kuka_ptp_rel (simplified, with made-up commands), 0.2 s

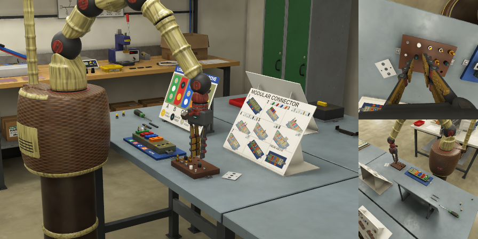R joints 71 37 35 74 0 34 -71, 233 -593 82, 0 1 -100, 0 100 1, 24. Torso joints 413. Base. Camera -1179 -1857 725, 69 67 -26, 70 -72 0

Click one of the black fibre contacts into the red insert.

PTP_REL {A1 0.22, A2 0.41, A3 -0.21, A4 -0.47, A5 -0.02, A6 0.26, A7 -0.20}
